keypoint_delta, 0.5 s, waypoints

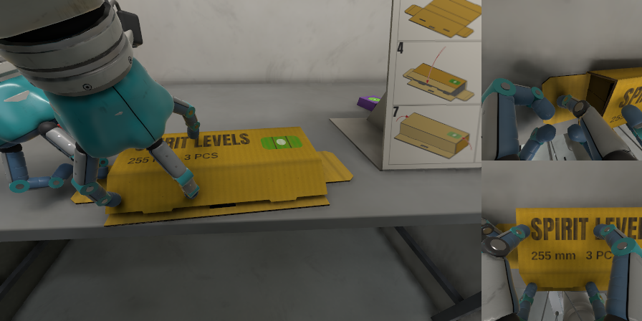R -103 138 186, -4 91 41, 77 29 -56, 104, tips 0 -59 123, 59 0 123, 0 58 123, -60 0 123. L -201 170 202, 35 94 5, 54 -24 81, 7, tips 0 1 123, 19 0 91, 0 -20 91, -19 0 91. Base. Head -21 36. Camera 185, 0 59 81, 100 0 0

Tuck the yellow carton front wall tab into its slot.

R505502510483496512518506486t500486500i514500500m500515500r489500502 L500509500502500501497501493t500505503i500500500m500500500r500500500 B500500500
